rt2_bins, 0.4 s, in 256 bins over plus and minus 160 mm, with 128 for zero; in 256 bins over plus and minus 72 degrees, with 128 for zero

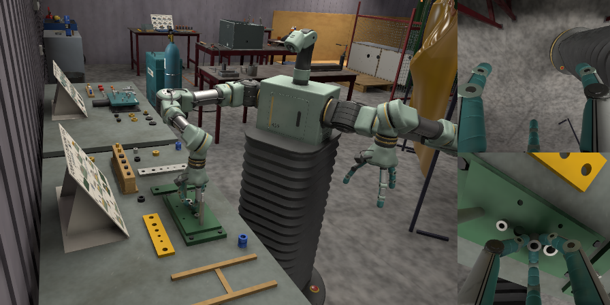R 503 -133 51, 7 -3 -100, -50 -86 -1, 18, tips 0 -17 147, 16 9 147, -14 8 147. L 290 403 228, 0 0 -100, 0 -100 0, 142, tips 0 82 147, 71 -41 147, -71 -41 147. Base. Camera 1349 572 753, -76 -51 -41, -58 81 7

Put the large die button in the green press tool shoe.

0 130 127 124 129 131 128 249 128 128 128 128 128 128 128 128 128 128 128 128 128 128 128 0 128 128 128 128 128 128 128 128 128 128 128 128
